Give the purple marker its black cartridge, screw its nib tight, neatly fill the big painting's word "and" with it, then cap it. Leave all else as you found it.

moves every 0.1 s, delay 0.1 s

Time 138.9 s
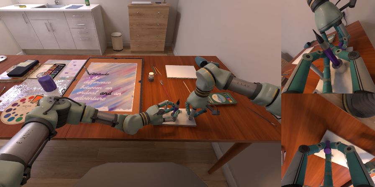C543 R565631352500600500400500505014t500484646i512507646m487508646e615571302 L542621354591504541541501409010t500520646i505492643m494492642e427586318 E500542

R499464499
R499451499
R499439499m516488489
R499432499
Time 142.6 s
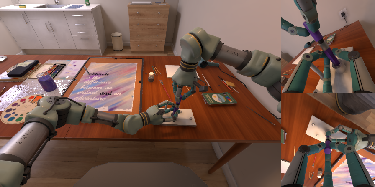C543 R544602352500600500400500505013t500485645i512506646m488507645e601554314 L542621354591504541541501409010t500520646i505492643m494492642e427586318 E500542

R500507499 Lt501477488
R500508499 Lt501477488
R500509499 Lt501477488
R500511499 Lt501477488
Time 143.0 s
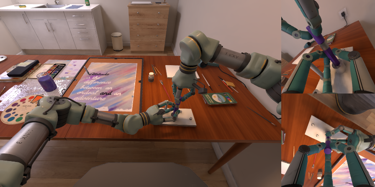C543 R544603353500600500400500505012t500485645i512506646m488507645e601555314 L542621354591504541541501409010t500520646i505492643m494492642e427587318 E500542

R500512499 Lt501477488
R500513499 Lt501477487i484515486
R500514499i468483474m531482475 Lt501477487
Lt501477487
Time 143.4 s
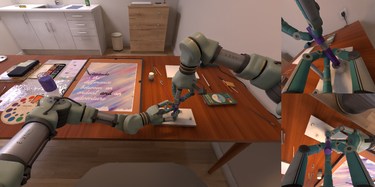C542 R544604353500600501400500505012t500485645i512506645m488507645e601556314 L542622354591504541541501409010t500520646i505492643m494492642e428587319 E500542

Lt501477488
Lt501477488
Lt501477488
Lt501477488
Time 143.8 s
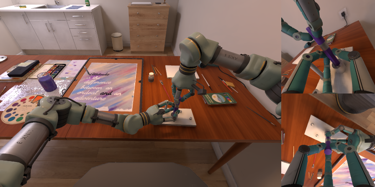C542 R543604353500600501400500505012t500486645i512506645m488508645e601556315 L542622354591504541541501409011t500520646i505492643m494492642e428587319 E500542

R501512499 Lt501477488
R501509499 Lt501477488
R501505499 Lt501477488
R500501499 Lt501477488
R500498499 Lt501477488
R500497499 Lt501477488
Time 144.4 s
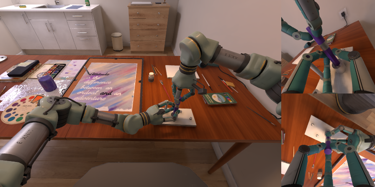C543 R544604353500600500400500505012t500486645i512506645m488508645e601555314 L542621354591504541541501409010t500520646i505492643m494492642e427587318 E500542

R500496499 Lt502477488
R500496498 Lt502477488
Lt502477488
R499496498 Lt502477488
R499496499 Lt502477488
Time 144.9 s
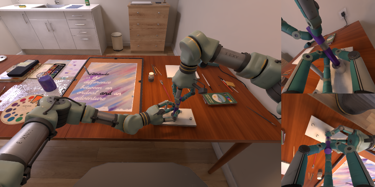C543 R544603352500600500400500505012t500486645i512506646m488508645e601555314 L542621354591504541541501409010t500520646i505492643m494492642e427586318 E500542

Lt502477488
Lt502477488
Lt502477488
Lt502477488
R499498499 Lt502477488
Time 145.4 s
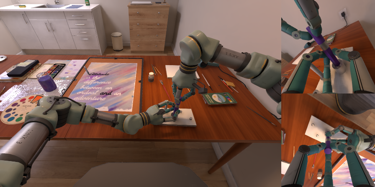C543 R544603352500600500400500505012t500486645i512506646m488508645e601555314 L542621354591504541541501409010t500520646i505492643m494492642e427586318 E500542

R499500499 Lt502477488
Rt500513493i482490489m517490489 Lt501488495i491508494m507506496
Rt500499500i499500500m501500500 Lt500501500i499500500m501500500
Rt500499500i501501500m499501500 Lt500501500i501499500m499499500
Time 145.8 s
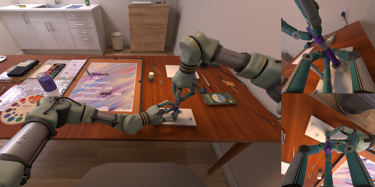C543 R544604352500600500400500505013t500485645i512506646m488508645e601555314 L542621354591504541541501409011t500520646i505492643m494492643e427586318 E500542

R500500499t500498500i502501500m498501500 Lt500502500i502499500m498499500
Rt500498499i502502499m497501499 Lt500503499i503499499m497499499
Rt500493500i507504500m493503500 Lt500507499i512495500m490496501
Rt500493501i507505501 Lt500508500i517494502m486495503
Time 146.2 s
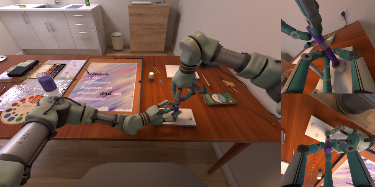C543 R544604352500600500400500505019t500482645i515508646m485509646e601555314 L542622354591504541541501409017t500524647i508490644m492490643e427587318 E500542

Ri505503501 Lt500503500i514496502m487496503
Ri502502500 Li508499502m492498502
Lt500499500m496499501
R499494499 L496498497m498500501
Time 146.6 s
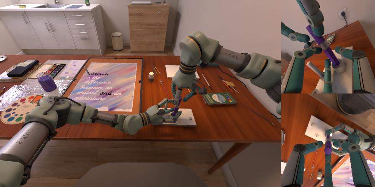C543 R544604352500600500400500505033t500475646i521512647m479512646e601555314 L542622354591504541541501409040t500529646i523486646m478486646e427587318 E500542

R499487499 L490498494
R500477499 L481497491
R500468499 L474497488m499500500
R505461499 L466495485
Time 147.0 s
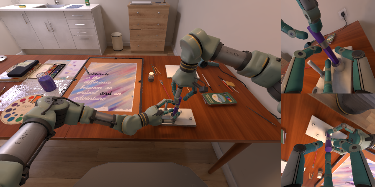C543 R544601352500600500400500505033t500475646i521513646m479512646e601553314 L540622352591504541541501409041t500529646i524486646m476486646e425586317 E500542

R513456501 L461492482
R524454504 L454488479
R535453506 L447483476e449485482
R540457507 L445482475e447482479
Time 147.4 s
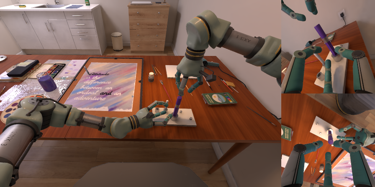C543 R547589353500600500400500505033t500475646i521513646m479512646e602545312 L529620348591504541541501409042t500529646i524486646m475486646e414584314 E500542

R539462507 L449482476e452483478
R529472505 L462485482e464486482
R517483503 L478491489
hold
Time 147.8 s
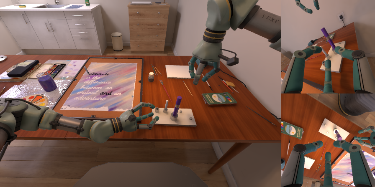C543 R559576356500600500400500505033t500475646i521513646m479512646e607536307 L513615340591504541541501409042t500529646i524486646m475486646e398579308 E500542

L498498498
hold
hold
hold
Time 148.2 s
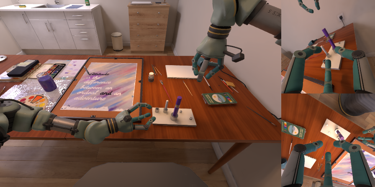C543 R561575356500600500400500505033t500475646i521513646m479512646e607534306 L510614339591504541541501409042t500529646i524486646m475486646e396578306 E500542

hold
hold
hold
hold
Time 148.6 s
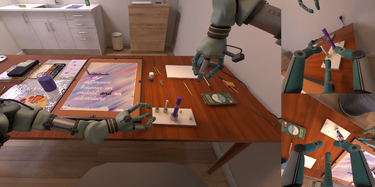C543 R561575356500600500400500505033t500475646i521513646m479512646e607534307 L510614339591504541541501409042t500529646i524486646m475486646e396578306 E500542

hold
hold
hold
hold
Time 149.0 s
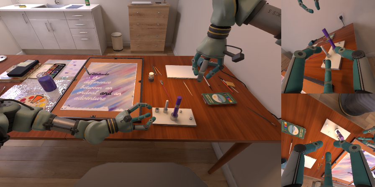C543 R561575356500600500400500505033t500475646i521513646m479512646e607534307 L510614339591504541541501409042t500529646i524486646m475486646e396578306 E500542

done
